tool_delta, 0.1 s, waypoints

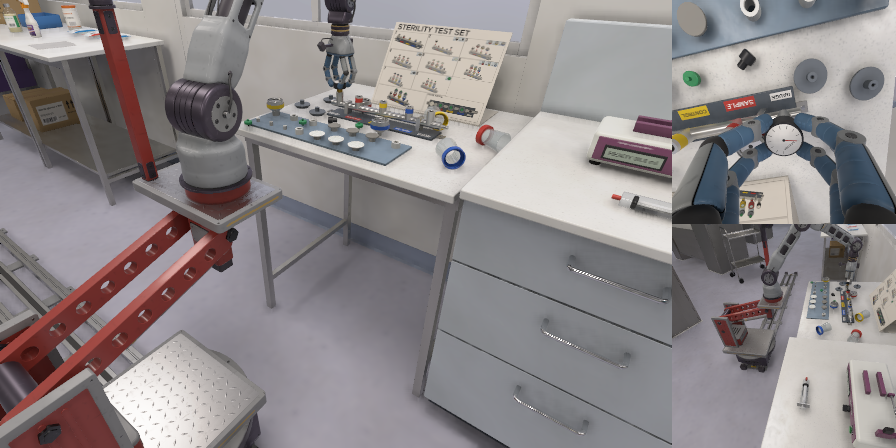R 14 350 1404, 0 100 -1, -69 1 73, 23, tips 18 -19 146, 18 19 146, -18 20 146, -18 -21 146. Base. Camera 1316, 0 55 83, 100 0 0

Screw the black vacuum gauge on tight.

R500499499500500538486t500513495i500481493m500480492r500519493 B500500500
